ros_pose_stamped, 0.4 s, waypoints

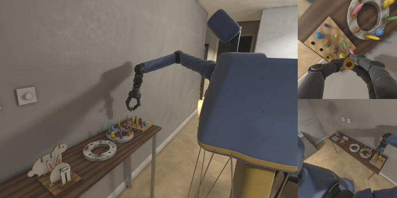R 775 -321 181, 23 -4 -97, 78 60 16, 11, tips 0 -17 176, 15 15 178, -15 17 177. Base. Camera 139 944 659, 34 -90 -26, -93 -36 3
pose: {position: {x: 0.7752, y: -0.3205, z: 0.1813}, orientation: {x: 0.447, y: 0.887, z: 0.036, w: 0.112}}
gripper: {position: 0.0107}
thumb: {thumb_x: 0.0000, thumb_y: -0.0170, thumb_z: 0.1759}
index: {index_x: 0.0152, index_y: 0.0151, index_z: 0.1777}
middle: {middle_x: -0.0152, middle_y: 0.0173, middle_z: 0.1773}
base: {forward: 0.0000, left: 0.0000, turn_left: 0.000}

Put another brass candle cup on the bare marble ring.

pose: {position: {x: 0.7625, y: -0.2251, z: 0.2004}, orientation: {x: 0.390, y: 0.907, z: 0.066, w: 0.147}}
gripper: {position: 0.0000}
thumb: {thumb_x: 0.0000, thumb_y: -0.0140, thumb_z: 0.1751}
index: {index_x: 0.0152, index_y: 0.0124, index_z: 0.1767}
middle: {middle_x: -0.0152, middle_y: 0.0148, middle_z: 0.1763}
base: {forward: -0.0001, left: -0.0001, turn_left: 0.000}
